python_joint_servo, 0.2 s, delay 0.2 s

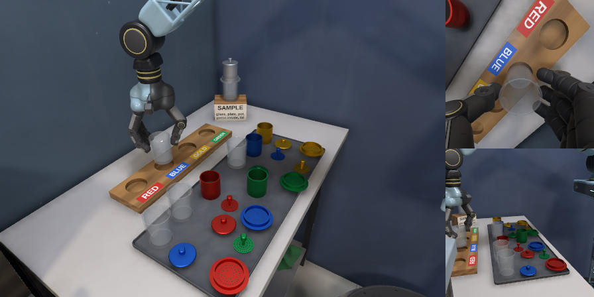R joints -14 54 12 77 -12 51 -15, 810 292 115, 0 1 -100, 71 70 0, 56, tips 0 -40 176, 30 34 178, 0 39 178, -30 34 178. Torso joints 610. Camera 217 680 530, 56 -62 -55, -75 -66 -2
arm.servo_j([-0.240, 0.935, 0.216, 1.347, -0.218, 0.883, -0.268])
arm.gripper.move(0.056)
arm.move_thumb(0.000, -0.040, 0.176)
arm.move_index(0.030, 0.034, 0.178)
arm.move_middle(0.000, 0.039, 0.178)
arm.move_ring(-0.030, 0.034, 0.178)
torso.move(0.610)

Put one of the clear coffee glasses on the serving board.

arm.servo_j([-0.243, 0.939, 0.214, 1.346, -0.223, 0.873, -0.271])
arm.gripper.move(0.041)
arm.move_thumb(0.000, -0.035, 0.175)
arm.move_index(0.030, 0.034, 0.177)
arm.move_middle(0.000, 0.033, 0.178)
arm.move_ring(-0.030, 0.034, 0.177)
